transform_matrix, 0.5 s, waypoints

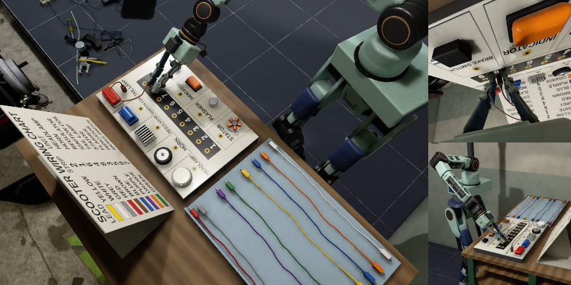R 588 -346 57, 75 9 -65, -12 99 0, 20. Base. Camera 729 269 945, -21 -35 -91, -87 50 1
matrix: -0.647 -0.119 0.753 0.588 -0.078 0.993 0.089 -0.346 -0.758 -0.001 -0.652 0.057; gripper: 0.020
base: 0.000 0.000 0.000

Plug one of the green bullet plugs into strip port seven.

matrix: -0.647 -0.119 0.753 0.574 -0.078 0.993 0.090 -0.350 -0.758 -0.001 -0.652 0.072
base: -0.001 -0.001 0.000
